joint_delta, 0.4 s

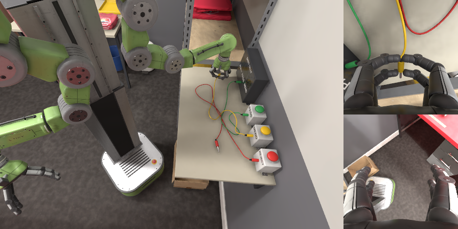R joints 99 -57 68 88 94 -144 50, 192 -390 90, 59 14 -79, 15 -99 -7, 126, tips 18 -74 147, 18 74 147, -18 74 147, -18 -74 147. L joints 74 -10 62 46 31 -110 -16, 193 654 48, -3 15 -99, -92 -39 -3, 0, tips 19 8 129, 18 -8 129, -18 -12 130, -18 13 131. Torso joints 841. Base. Camera 602 -109 776, -42 39 -82, 65 76 2

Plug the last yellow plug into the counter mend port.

L469407530607540514285500t500484487i500526479m500528479r500471478 B500500500
